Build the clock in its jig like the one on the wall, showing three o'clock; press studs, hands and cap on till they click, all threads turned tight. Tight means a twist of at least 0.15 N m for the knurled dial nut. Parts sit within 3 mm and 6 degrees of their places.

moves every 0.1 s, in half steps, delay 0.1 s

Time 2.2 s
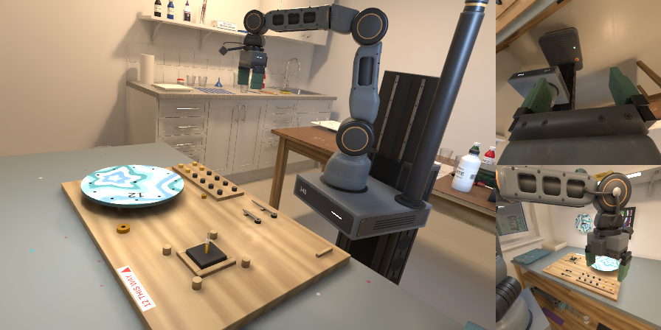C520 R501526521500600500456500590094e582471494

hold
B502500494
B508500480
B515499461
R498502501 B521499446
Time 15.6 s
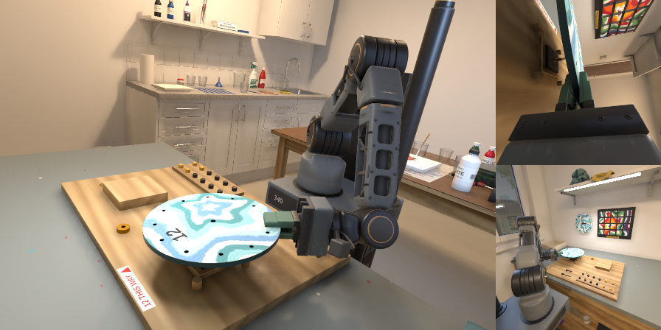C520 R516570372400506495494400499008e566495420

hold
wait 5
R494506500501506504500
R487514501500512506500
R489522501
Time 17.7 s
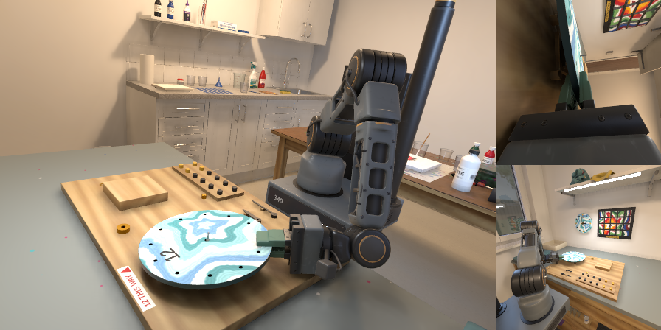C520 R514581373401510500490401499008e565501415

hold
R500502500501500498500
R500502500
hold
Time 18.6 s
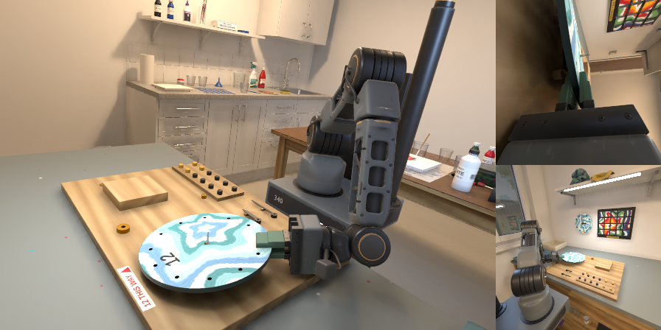C520 R514581373401513500487401500012e564501415

R500498500500500500540
R500498500500500500534
hold
hold
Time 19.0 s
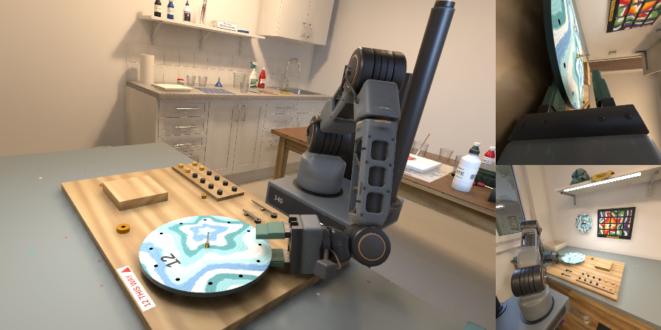C520 R514581373401513500487401499048e564501415

hold
hold
R512500501
R537500501
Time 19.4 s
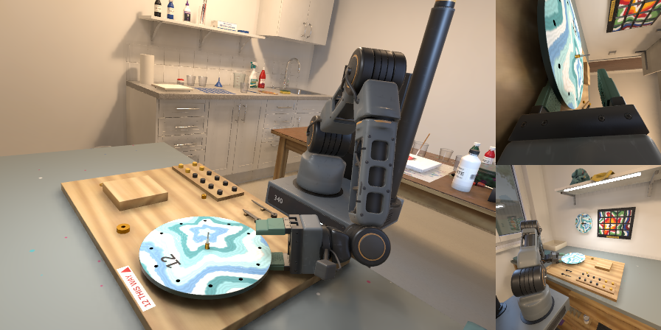C520 R514581373401513500487401499060e564501415

R556496500
R562490500
R548466500500500500468
R523432500
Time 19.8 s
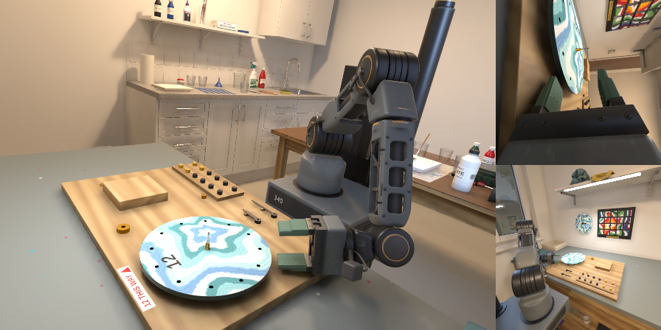C520 R526580373401513500487401499060e570500416

R504410501
R498400501
R499402502
R499408502
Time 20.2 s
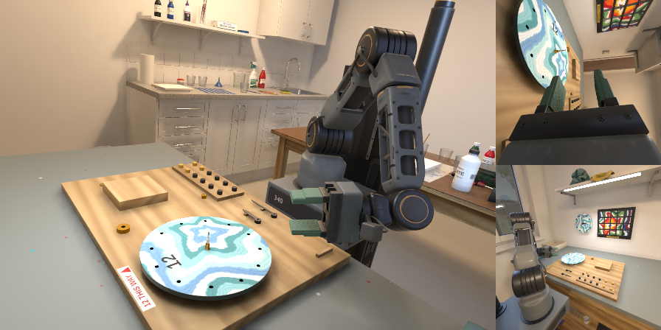C520 R527560373401513500487401499045e571490426

R500422500
R498438499
R498462499
R500484500
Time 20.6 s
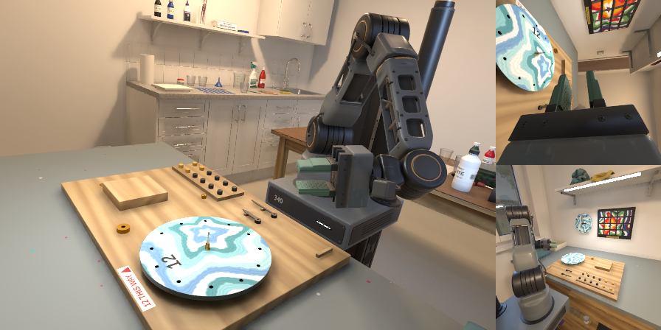C520 R527545373401513500487401499028e570482436

hold
R500500500
hold
R498500499
R497502497496500499500
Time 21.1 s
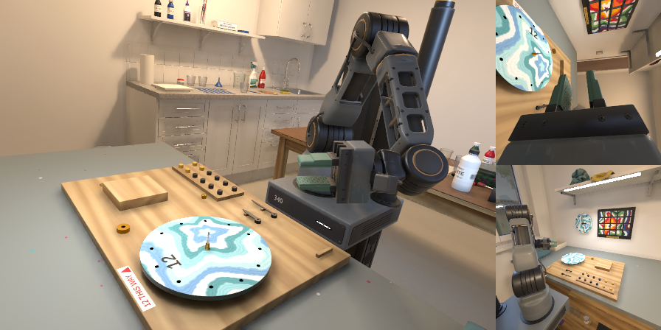C520 R527544373401513501487401499028e570482437

R490506489492498498500
R484510483491494496500
R477514477487492493500
R470516471482490489500
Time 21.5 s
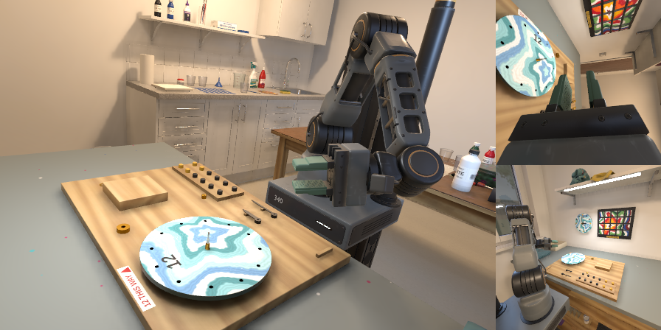C520 R525545370401515497484401504028e569482436

R462518463478488488500
R459522458477486486500
R454526455474484481500
R451528452471484478500
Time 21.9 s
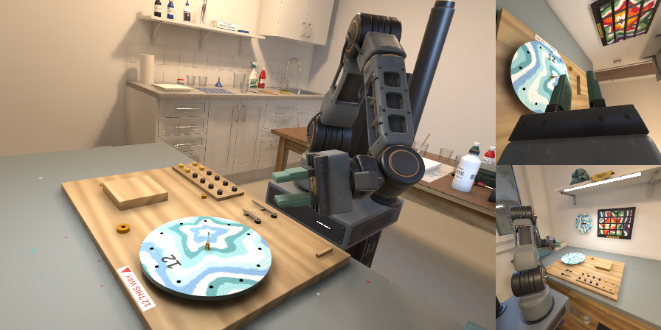C520 R516550362404524485474405518028e566483435

R447530451469484475500
R445534450468482471500
R445534457469482467500
R444536460470482463500
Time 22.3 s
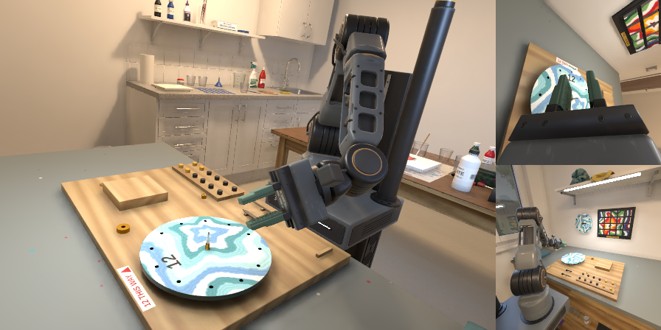C520 R504557351413536467453418534028e560484433

R445538465471482459500
R445542473474484456500
R446544484478486451500
R450544495481488447500
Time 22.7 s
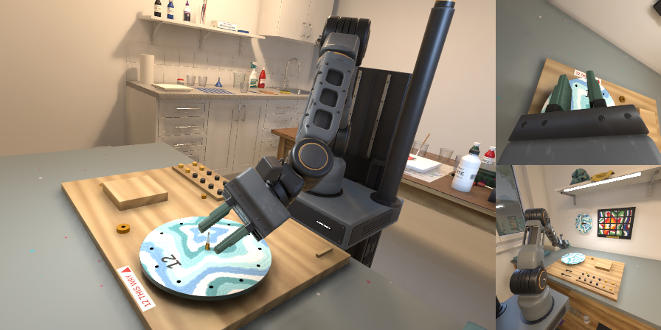C520 R492566345431552449428445542028e551486433

R447540505482494443500
R439536513482500442500
R425528517483508440500
R410520526487518441500
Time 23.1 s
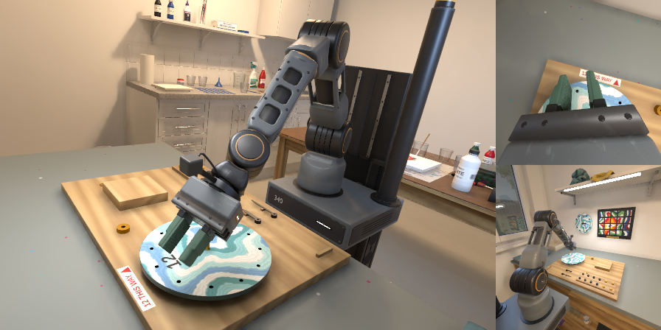C520 R480574346458567439412486545028e540489434

R400514534492524444500
R396514549497530448500
R398514564501536451500
R403516578508540455500
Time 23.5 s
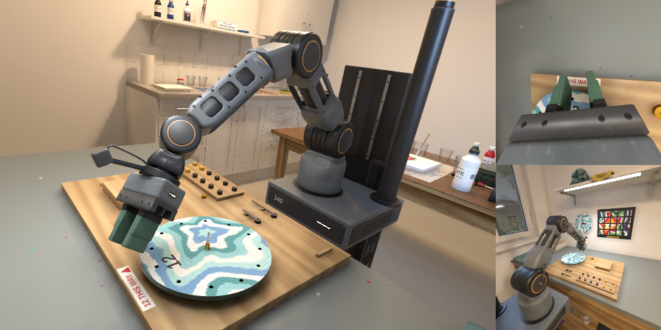C520 R458578355475577441425523562028e525496435

R403520592513542458500
R408520606515546460500
R414520616518548463500
R423518618521550468500
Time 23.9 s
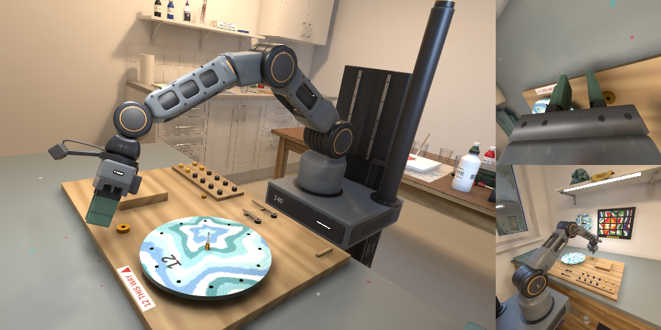C520 R438582376485588455458535584028e513504441

R433516621522552471500
R441512623523552475500
R448510619522548479500
R457508615524546481500
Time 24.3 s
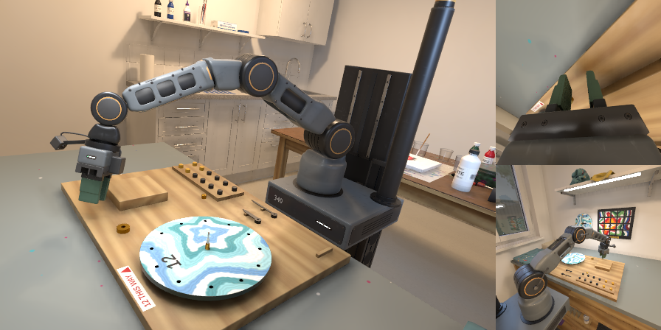C520 R424585403491596475499525597028e504511448

R466506605521544485500
R474502592520540489500
R480500582517534490500
R484500568515530491500
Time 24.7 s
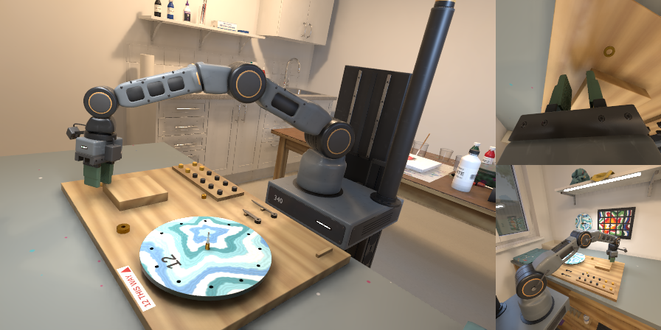C520 R417586425497600491532509594028e498516454

R488500553512524495500
R494500540509516496500
R498500522504510499500
R497500510502504501500
